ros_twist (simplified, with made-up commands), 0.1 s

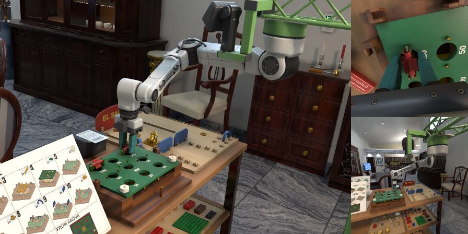R 748 294 105, 0 0 -100, -100 0 0, 33. Base. Camera -61 1319 720, 48 -80 -35, -84 -54 8

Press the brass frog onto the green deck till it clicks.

twist: {linear: {x: 0.002, y: 0.001, z: 0.115}, angular: {x: 0.00, y: 0.00, z: 0.00}}
gripper: {position: 0.033}
cmd_vel: {linear: {x: 0.000, y: 0.000}, angular: {z: 0.00}}
